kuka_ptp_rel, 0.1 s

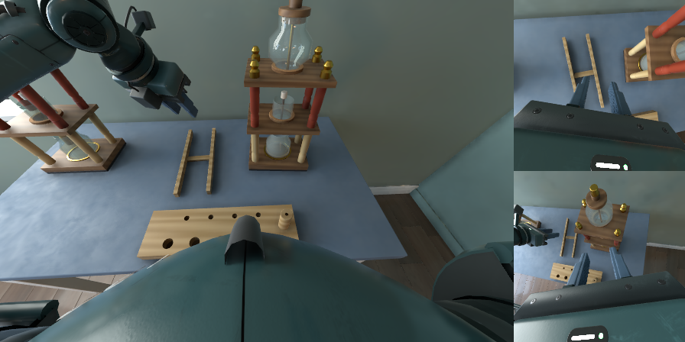R joints 137 47 -75 111 109 -96 52, 367 -144 445, 59 22 -77, 35 -94 -1, 38. L joints 92 47 -69 117 78 -89 48, 478 146 220, 47 -18 -86, -34 -94 0, 36. Torso joints 228. Base. Head -3 50. Camera 106 -4 432, 64 -3 -77, -5 -100 0

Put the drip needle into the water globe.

R: PTP_REL {A1 0.02, A2 0.06, A3 0.06, A4 0.10, A5 0.07, A6 -0.05, A7 0.07}
